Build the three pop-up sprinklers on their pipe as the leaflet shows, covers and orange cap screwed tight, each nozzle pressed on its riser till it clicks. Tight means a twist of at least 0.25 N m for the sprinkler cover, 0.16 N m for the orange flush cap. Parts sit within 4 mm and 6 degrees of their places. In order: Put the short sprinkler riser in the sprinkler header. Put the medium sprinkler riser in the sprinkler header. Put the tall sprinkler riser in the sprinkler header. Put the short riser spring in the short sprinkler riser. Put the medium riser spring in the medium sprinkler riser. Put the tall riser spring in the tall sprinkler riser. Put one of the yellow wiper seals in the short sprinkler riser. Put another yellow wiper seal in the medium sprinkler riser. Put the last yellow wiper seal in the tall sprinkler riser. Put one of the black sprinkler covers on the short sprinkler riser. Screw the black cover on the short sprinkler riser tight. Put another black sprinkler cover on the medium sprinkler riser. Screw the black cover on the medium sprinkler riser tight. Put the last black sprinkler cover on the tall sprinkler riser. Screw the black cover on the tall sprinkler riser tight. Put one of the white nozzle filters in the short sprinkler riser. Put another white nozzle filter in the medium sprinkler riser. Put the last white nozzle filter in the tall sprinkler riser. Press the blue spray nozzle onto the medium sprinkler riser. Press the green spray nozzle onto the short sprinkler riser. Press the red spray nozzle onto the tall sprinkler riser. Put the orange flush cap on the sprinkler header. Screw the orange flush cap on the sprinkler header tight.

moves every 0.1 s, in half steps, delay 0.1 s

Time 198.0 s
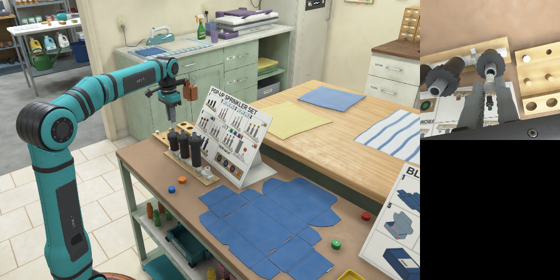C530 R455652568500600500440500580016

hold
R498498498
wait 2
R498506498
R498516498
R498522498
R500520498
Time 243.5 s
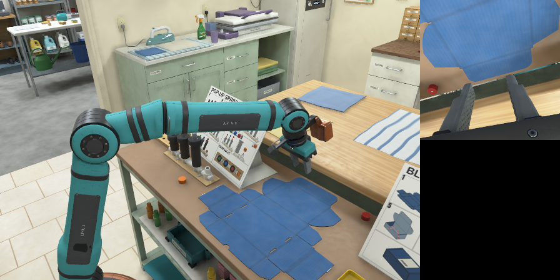C530 R576660478528594519446499584042

R614532442503502492500
R616536442503502492500
R614538444503502492500
R612544446503502494500
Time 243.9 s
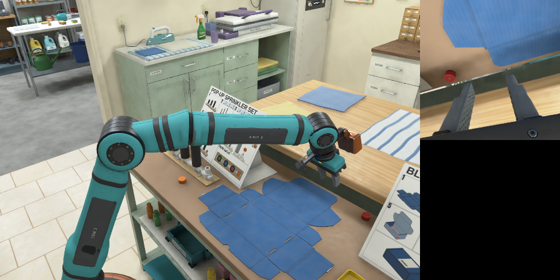C530 R597666468532592521447500585042

R610550449503502494500
R602556453503502494500
R589562460503502494500
R562558473
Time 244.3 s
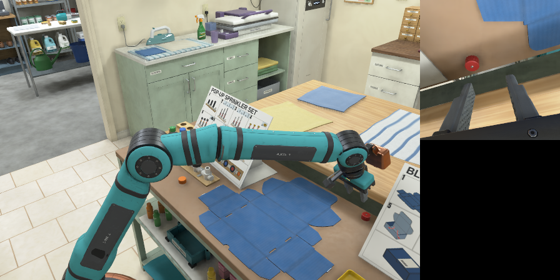C530 R616676459535591522448499585042

R535548485
R513526493
R502508498500500498500
hold
